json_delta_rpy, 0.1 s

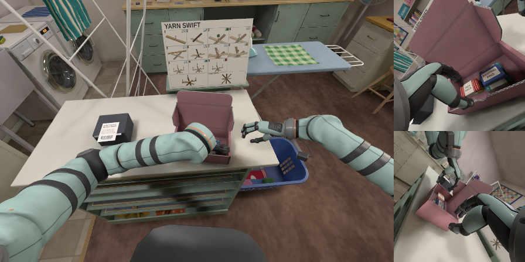R 452 -163 98, 15 45 -88, 28 84 47, 24, tips 13 21 104, 18 57 105, 4 58 105. L 426 26 95, 10 3 -99, -97 -21 -11, 52, tips 12 -7 104, 18 -71 106, 3 -71 105. Base. Camera 115 -5 551, 62 4 -78, 6 -100 -1

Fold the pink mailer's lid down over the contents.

{"right": {"position": {"x": -0.3, "y": 1.3, "z": 0.3}, "rotation": {"roll": -0.2, "pitch": 0.0, "yaw": 0.0}, "grip": 0.30}, "left": {"position": {"x": -0.2, "y": 1.2, "z": 0.0}, "rotation": {"roll": -0.2, "pitch": 0.0, "yaw": 0.0}}, "base": {"forward": 0.0, "left": 0.5, "turn_left": 0.0}}
